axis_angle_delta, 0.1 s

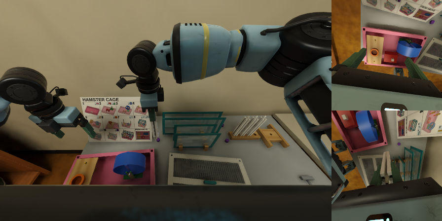R 392 51 1124, 0 -1 -100, 100 9 0, 24. L 332 332 1084, 0 -1 -100, 0 -100 1, 110. Base. Head 0 45. Camera 106 0 1436, 71 0 -71, 0 -100 0

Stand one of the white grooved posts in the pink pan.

right position: -0.5 2.6 -4.0; rotation: 0.79 -0.58 0.17 0.2; gripper: 0.0
left position: 0.0 0.0 0.0; rotation: -0.46 -0.89 0.00 0.1
base: 0.0 0.0 0.0
head: -0.1 0.0
